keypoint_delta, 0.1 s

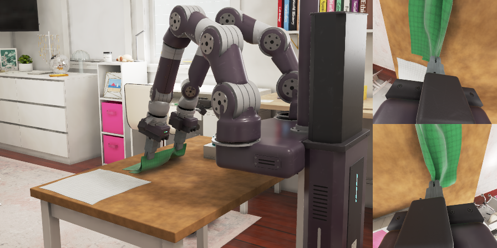R -36 404 1660, -21 97 16, -77 -26 58, 2. L -133 403 1527, -22 96 17, 77 28 -58, 2. Base. Camera 465, 0 19 98, 100 2 0

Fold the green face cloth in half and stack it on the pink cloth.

R508509493497498503504501498 L508509494504501497497498502 B500500500
